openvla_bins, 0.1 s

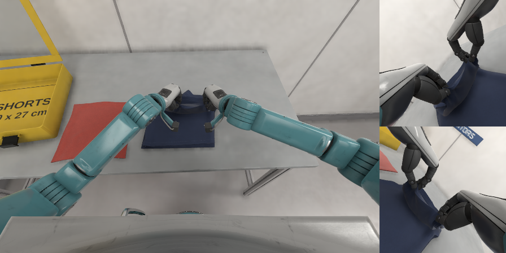R 68 -80 631, -10 24 97, -30 -93 20, 0, tips 19 45 122, 21 57 126, 5 49 122. L -51 -83 632, 11 24 96, -34 92 -19, 0, tips 20 -44 122, 22 -56 126, 5 -51 124. Base. Head 0 58. Camera 603, 0 -53 -85

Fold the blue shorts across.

127 135 128 133 127 129 0 128 128 128 128 128 128 128 128 128 127 135 128 133 129 127 0 128 128 128 128 128 128 128 128 128 128 128 128 128 128
